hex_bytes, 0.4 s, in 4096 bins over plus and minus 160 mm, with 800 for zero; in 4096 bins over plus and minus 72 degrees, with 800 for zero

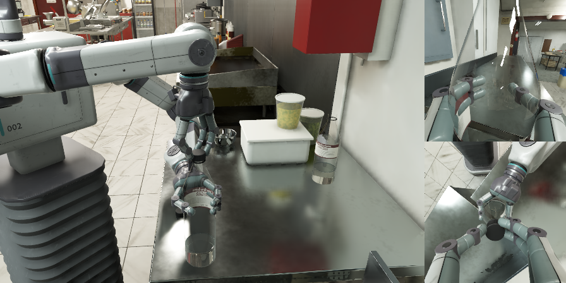R -39 335 670, 0 100 0, 67 0 74, 21, tips 0 -22 144, 12 13 145, -12 20 147. L -26 464 631, 31 5 -95, -95 0 -31, 36, tips 0 29 144, 12 -24 144, -12 -23 144. Camera 648, 0 42 91, 100 1 0

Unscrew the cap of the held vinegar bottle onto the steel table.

7F37F48098008005E9F4480080080080081781C8007F37FA800800800800800800D58800800800800800800800800800
